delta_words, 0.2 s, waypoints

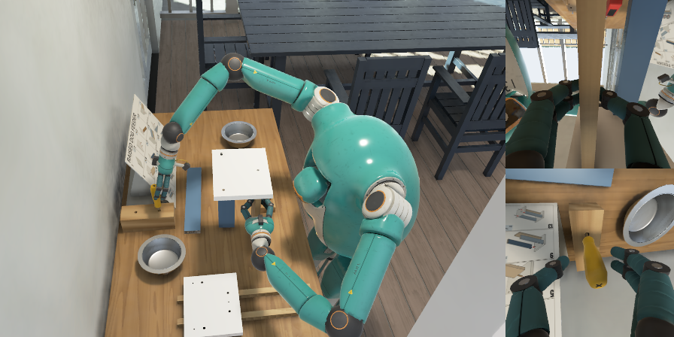R -293 1116 1068, -27 94 -21, 19 -16 -97, 61, tips 0 -39 145, 12 38 146, -12 40 147. L 50 1051 969, -8 2 100, -100 -3 -8, 11, tips 0 14 145, 12 -14 146, -12 -14 146. Base. Camera 1283, 2 68 73, 100 -4 0

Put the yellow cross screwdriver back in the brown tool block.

R up 1 open 1t500500500i500500500m500500500 L up 1 tipaway 0 close 11t500464476i500530484m500528486 B500500500
